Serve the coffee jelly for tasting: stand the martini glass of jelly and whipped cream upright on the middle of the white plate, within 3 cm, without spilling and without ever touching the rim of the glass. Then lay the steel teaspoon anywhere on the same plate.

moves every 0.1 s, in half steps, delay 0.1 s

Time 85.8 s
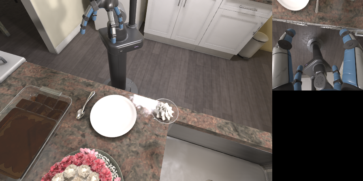C556 R471587381487599493444498583150t500414647i586500647m500586647r414500647e440551464

hold
R507502496500496503500t500506500i494500500m500494500r506500500
R518506490497490505500t500512500i489500500m500489500r511500500
R535512479493482511500t500511500i489500500m500489500r511500500
R548518470490474516500t500509499i490500499m500490499r510500499
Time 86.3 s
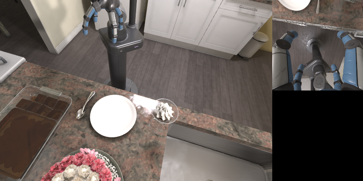C556 R474588380484598491440498580134t500425647i575500647m500575647r425500647e442550463

R562522465488468520500t500506500i489500500m500489500r511500500
R567522462488464523500t500505500i489500500m500489500r511500500
R569524461488462523500t500505500i488500500m500488500r512500500
R569524461488462523500t500507500i489500500m500489500r511500500
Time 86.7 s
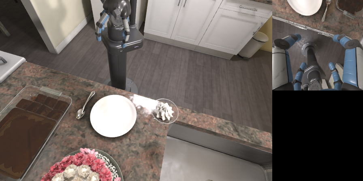C556 R484591373475595481426494567113t500433647i562500647m500562647r438500647e448549459

R569524458488462523500t500508500i489500500m500489500r511500500
R569524458488462523500t500508500i488500500m500488500r512500500
R569524461488462523500t500509500i488500500m500488500r512500500
R569524461487462521500t500509500i488500500m500488500r512500500
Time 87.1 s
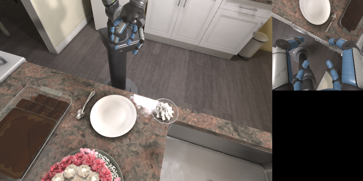C556 R494595367468590470416487552092t500442647i550500647m500550647r450500647e454548455

R569524461487462521500t500508500i488500500m500488500r512500500
R568524459487462521500t500511500i493500500m500493500r507500500
R568526459487462521500t500512500i494500500m500494500r506500500
R568526459487462521500t500512500i496500500m500496500r504500500
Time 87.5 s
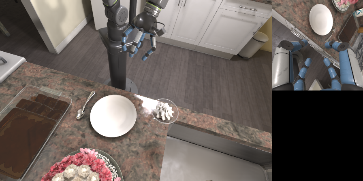C556 R506599358465582455408478531065t500456647i537500647m500537647r463500647e461549448

R568526459488462523500t500503499i494500498m500494498r506500498
R568524459488462523500t500512496i480500493m500480493r520500493
R566526461486462524500t500504500i499500500m500500501r500500501
R566526461485462523500t500508499i492500498m500492498r508500498
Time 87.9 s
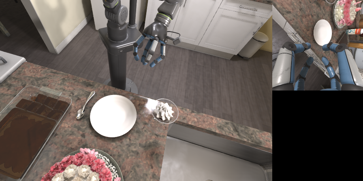C556 R518603351466574442407466513041t500468645i525500643m500525644r475500644e465552441

R565528459485462523500t500498502i509500503m500509503r491500503
R564530458485462523500
R558534457485464523500i508500502
R554538455484464524500
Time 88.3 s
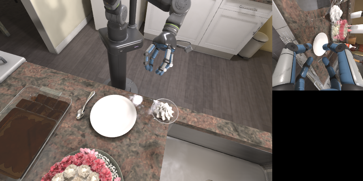C556 R528608343470564429411454496050t500466647i532500646m500532646r468500646e470555435

R545542455481466524500
R539548452479468522500
R527548457480474519500
R517542465483480514500
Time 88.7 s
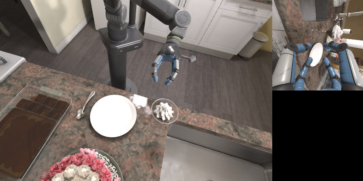C556 R535615335476552418420442486051t500466647i534500646m500533647r467500647e473559429

R509526477488488510500
hold
R502504496
hold
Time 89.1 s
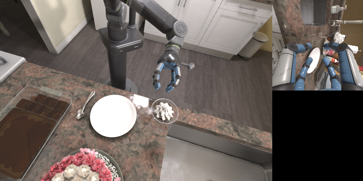C556 R537618332478547414424437485051t500466647i534500646m500533647r467500647e474561427

hold
R497510484493498501500
R496520464484498503500e513514484
R493538435472500507500e515542456
R494546417465500508500e509576430
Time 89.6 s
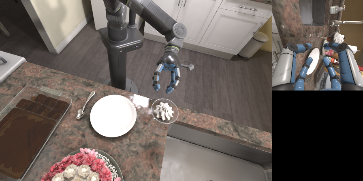C556 R536620329478542412424436488051t500466647i534500646m500533647r467500647e475563424

R489548408464500509500e500594419
R487542409467500507500e495596429
R488530419475500505500e495582444
R487522428483500504500e498564460
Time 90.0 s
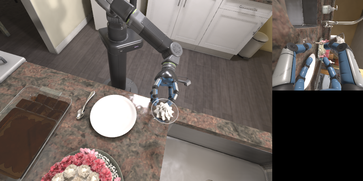C556 R534627313476523406428431501052t500466647i534500646m500533647r467500647e475579412

R486512433e498548473
R486508436e496542477
R486504439e491544479
R487502446
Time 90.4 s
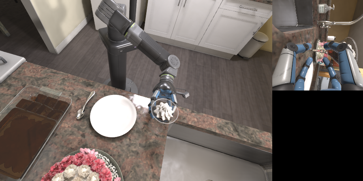C556 R532629303476518405429430505052t500466647i534500646m500533647r467500647e475585408

R491500464
hold
hold
hold
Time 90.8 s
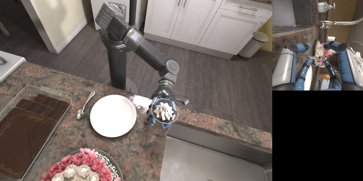C556 R530629296476518405429430505052t500466647i534500646m500533647r467500647e474590406

Rt500503500i498500500m500497500r503500500
Rt500509500i492500500m500491500r509500500
Rt500512500i489500500m500488500r512500500
Rt500512500i488500500m500488500r512500500
Rt500512500i488500500m500488500r512500500
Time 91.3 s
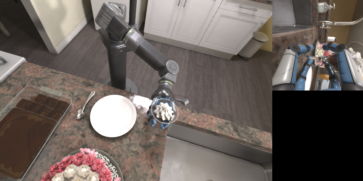C556 R530629296476518405429430505032t500476647i526500647m500525647r475500647e474590406

Rt500506500i490500500m500494500r506500500
Rt500504500i495500500m500494500r506500500
Rt500503499i498500499m500496499r504500499
Rt500506497i494500496m500492496r509500496
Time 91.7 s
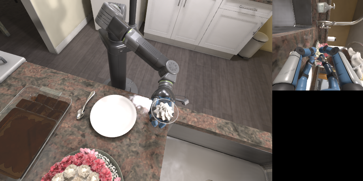C556 R530629296476518404429430505016t500484647i516500647m500516647r484500647e474590406

R500494500t500501500i498500500m500499500r501500500
R502488499i500500501
R502482499
R502480499
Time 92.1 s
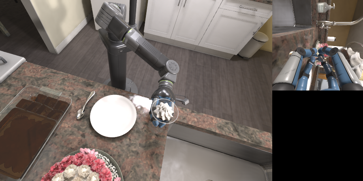C556 R530628296476518404429430505010t500487646i514500646m500513647r487500647e474589406

R501478502r499500500
R498474501
R498464501m501501500
R496456501
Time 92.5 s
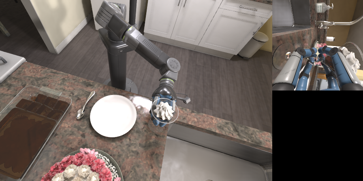C556 R531625296476518405429430505011t500487647i514499646m499513647r486500647e474588407

R477452504
R452456508500504500500i500501501
R426468514500506500500i500502501
R415478516500508500500
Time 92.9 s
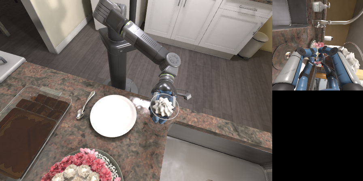C556 R526617297475517405429430506011t500487647i514499647m499514647r486500647e469583410

R406490518500508500500m502501500
R405494517500508500500
R403496518500508500500
R405496517500510500500e450470534
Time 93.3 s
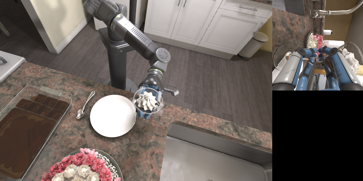C556 R512615300472517406429430509012t500487647i514500647m500515647r486500647e461579414

R406496518500510500500i500502499m502500499e454470535
R409498519500510500500
R415502516m502499500
R428506513500506500500
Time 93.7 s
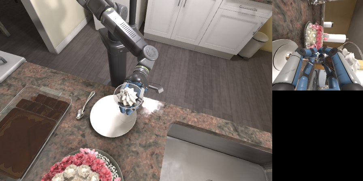C556 R494615304466517407430430513012t500487647i514500646m500514646r486500647e451573421

R445516509
R461526506502504499500
R475532505
R490534503
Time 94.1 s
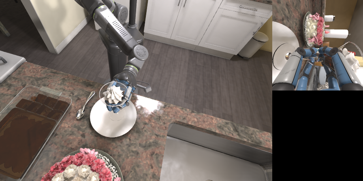C556 R485618305464517408430430514012t500487647i514500646m500514647r486500647e447573423

R496524501
hold
Rm501500500
hold
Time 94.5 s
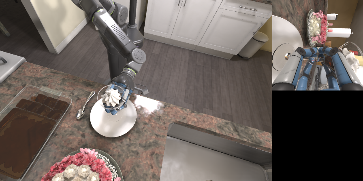C556 R484622305464518408430431515012t500487647i514500646m500514647r486500647e447575422

hold
R500506500i500501501
R500512500
R500518500
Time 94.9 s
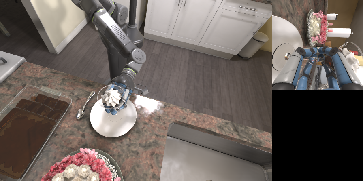C556 R484622305464518408430431515012t500487647i514500647m500514647r486500647e447575422

R500518500
R500520500
R500520500t500497500i502502499m501502500r498500500
R500518500t500492500i509502499m502509500r492500500
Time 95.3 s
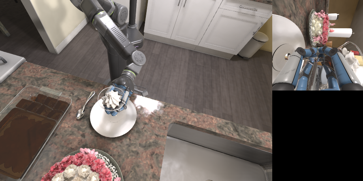C556 R484625305464518409430431515012t500487647i514500647m500514647r486500647e447576421

R500518500t500498500i503501499m501503500r498500500
R500514500t500495500i506499500m499506500r494500500
Rt500491500i509499500m499509500r491500500
Rt500485500i514499500m499514500r485500500
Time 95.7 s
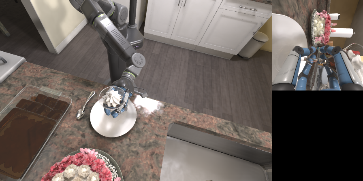C556 R484628305464518408430431515024t500480647i521501646m501520646r480500647e447578419

Rt500488500m500512500
Rr492500500
hold
hold
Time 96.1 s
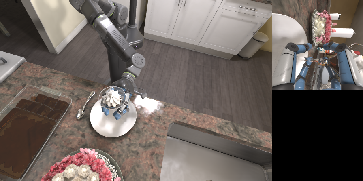C556 R484628305464518408430431515051t500466647i533500646m500533646r467500647e447578419

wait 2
R508498519
R516498541
R527494564
R529494575
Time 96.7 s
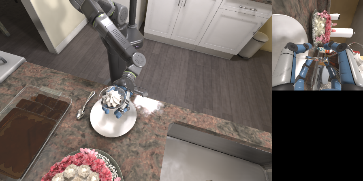C556 R486628309464518408430431514052t500466647i533500646m500534646r466500647e446576421

R531486581
R529478585504502499500
R522464589512502495500e501442554
R509452589522500492500t500503500i498500500m500498500r503500500e490432576
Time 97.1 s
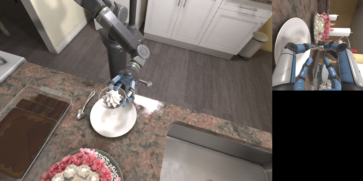C556 R490626321464518409429431514052t500466647i533500646m500534646r466500647e446572424

R478452573531500490500t500509500i492500500m500492500r508500500e469436594
R448458551538500487500t500512500i489500500m500488500r512500500
R422468528543500485500t500512500i489500500m500488500r512500500
R412474516543498483500t500506500i495500500m500495500r506500500
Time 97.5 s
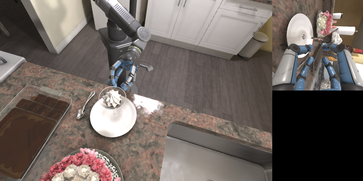C556 R487618335465537414425434502033t500476647i525500647m500526647r475500647e440560442

R404482510543498483500t500504500i495500500m500495500r506500500e429508564
R401492506543498483500t500502499i497500499m500497499r504500499e429524549
R399510506541498484500t500506498i492500497m500492497r508500497e432536533
R401528506537498485500t500501500i499500500m500499500r501500500
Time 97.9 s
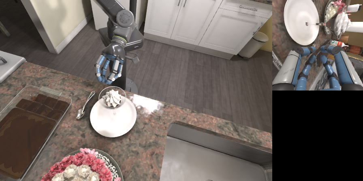C556 R471616337471560425419443486021t500482646i520500646m500519646r482500646e429563452

R417536506529498489500t500503499i497500499m500496499r504500499
R437534506522500492500t500498501i501500501m500501501r498500501
R466522502i501500501r498500501
R483512501
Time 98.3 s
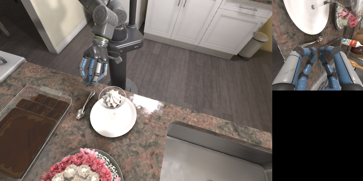C556 R458622339476573436416452476017t500484646i517500646m500517646r484500646e422567454

hold
hold
hold
R497514487500498500500
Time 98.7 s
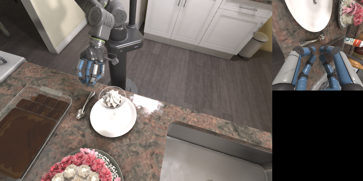C556 R457623339476574437415453476019t500483647i518500646m500517646r482500647e422568454

R493530472500496500500
R487550456500492500500
R486560452500490500500
R487558456
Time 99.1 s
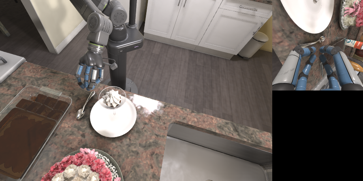C556 R455630333479574437416453473019t500483647i518500646m500517646r482500647e421571450

R490550466500494500500
R495540478
R494536487
R498534491
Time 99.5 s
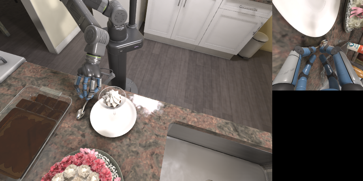C556 R454637329480575436417453471019t500483647i518500646m500517646r482500647e420574446

R498534494
R500524497
hold
hold
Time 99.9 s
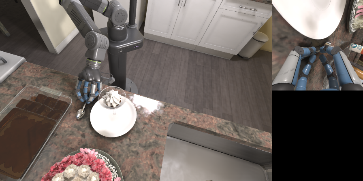C556 R454642328480574436417453471019t500482647i518500646m500517646r482500647e419577444

hold
R500502500t500503500i498500500m500498500r503500500
R499504498t500505500i496500500m500496500r505500500
R499506498t500501500r506500500
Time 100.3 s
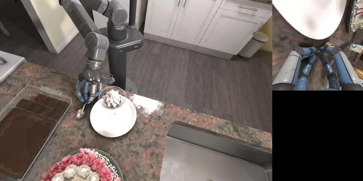C556 R454642328480574436417453471015t500484647i517500646m500516646r484501647e419577444

Ri495500500m500496500r500499499
R500504500t500498499i495500500m500496500
Ri495500500m500496500
Ri495500500m500496500
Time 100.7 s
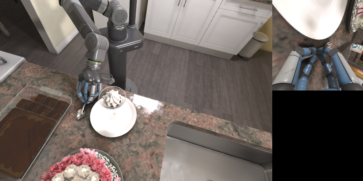C556 R454643327480574436417453471012t500483646i511500647m500511646r484501646e419577444

Ri495500500m500495500
Ri494500500m500495500
Ri498500499m500499499
Rt500504498i492500495m500493495r506499497
Rt500505498i491500494m501492495r508499497
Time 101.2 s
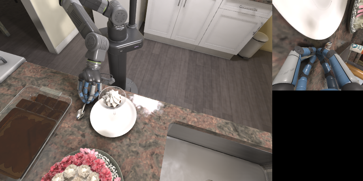C556 R454643327480574436417453471010t500483646i509500648m499509647r483501646e419577444

hold
Rr507499497
Rt500504498i490502494m501492495r508499496
Rt500505498i489502494m501490495r509498496
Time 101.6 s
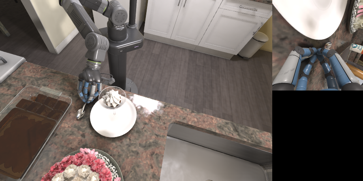C556 R454643327480574436417453471007t500485645i508499646m499508646r485501646e419577444

Rt500505497m501489494r510498495
R498500501t500506497i488502493m501488493r511498494
R499484506500498500500t500507497i486501492m501487493r512498494
R502464512t500507496i485501491m502486492r513498493e494492518
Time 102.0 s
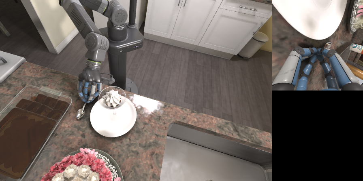C556 R454642327480574436417453471005t500486645i507498646m498507645r486501645e419577444

R504432517499496498500
R507412520500492497500t500504498i491503495m502493496r508498496
R516410516499482493500t500502499i494503496m502495497r505497497
R526428507500470490500i495503497m502497498r504497498
